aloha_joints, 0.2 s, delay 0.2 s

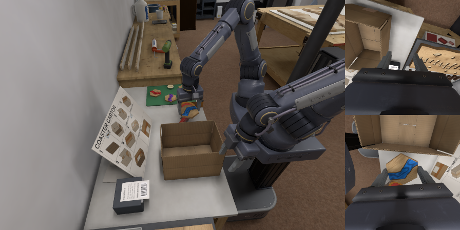R joints -41 39 -12 91 -11 62 117, 443 4 1051, 0 -1 -100, 98 17 0, 82. L joints 24 -6 15 125 -26 44 14, 356 305 1074, 26 4 -97, -16 99 0, 60. Torso joints 580. Base. Camera 557 619 1591, -4 -74 -68, -100 8 -3
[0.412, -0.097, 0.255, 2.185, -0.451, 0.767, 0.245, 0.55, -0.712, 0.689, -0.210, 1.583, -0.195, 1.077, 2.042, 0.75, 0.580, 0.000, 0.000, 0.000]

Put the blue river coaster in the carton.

[0.412, -0.099, 0.255, 2.184, -0.449, 0.769, 0.244, 0.55, -0.813, 0.901, -0.189, 1.303, -0.131, 1.171, 2.303, 0.63, 0.580, 0.000, 0.000, 0.000]
